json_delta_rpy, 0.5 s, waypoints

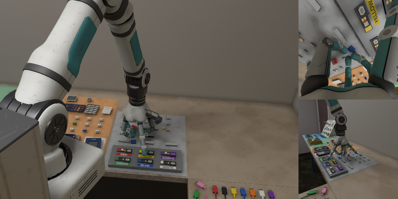R 548 3 30, 0 -2 -100, -39 92 -2, 14, tips 0 -15 132, 113 -37 129, 9 13 132, -9 12 132, -111 -36 131. Base. Camera -356 -451 822, 77 35 -53, 44 -90 4

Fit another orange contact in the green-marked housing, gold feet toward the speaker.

{"arm": {"position": {"x": 92.8, "y": 104.3, "z": 0.1}, "rotation": {"roll": -1.7, "pitch": -1.0, "yaw": 1.5}, "grip": 0.08, "thumb": {"thumb_x": 0.0, "thumb_y": 0.7, "thumb_z": 0.9}, "index": {"index_x": 0.1, "index_y": 0.1, "index_z": -0.3}, "middle": {"middle_x": 0.0, "middle_y": 0.2, "middle_z": -0.1}, "ring": {"ring_x": 0.2, "ring_y": -0.3, "ring_z": 0.6}, "little": {"little_x": -2.0, "little_y": -0.5, "little_z": -2.0}}, "base": {"forward": 0.0, "left": -0.1, "turn_left": 0.0}}
